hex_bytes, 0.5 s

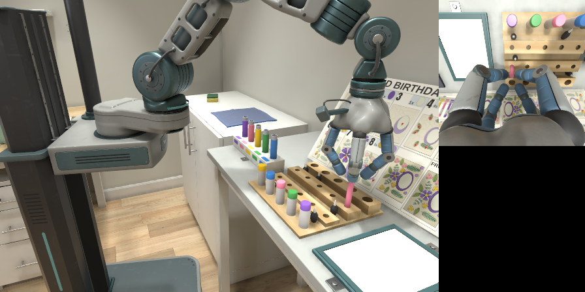R 276 286 545, 0 100 0, 42 0 91, 26, tips 0 -23 157, 22 0 157, 0 22 157, -23 0 157. Base. Camera 406, -1 38 92, 100 3 0

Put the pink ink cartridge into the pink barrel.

80E7FA8F9800800800E528008348007B98008008007BE800834800801800800800
